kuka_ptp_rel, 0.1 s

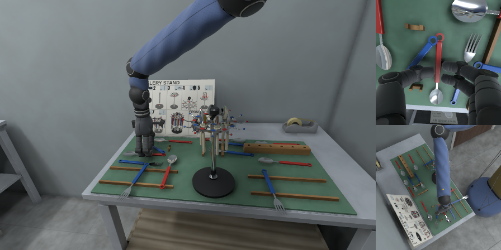R joints 75 17 -112 82 -62 -10 -27, 747 -20 27, 0 0 -100, -100 -4 0, 13, tips 0 -18 159, 15 17 160, -15 17 160. Torso joints 895. Base. Camera 76 -320 504, 88 16 -44, 15 -99 -5

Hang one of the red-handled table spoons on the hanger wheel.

PTP_REL {A1 -0.10, A2 -0.03, A3 -0.03, A4 -0.03, A5 0.07, A6 -0.07, A7 0.00}
GRIP(13.0)
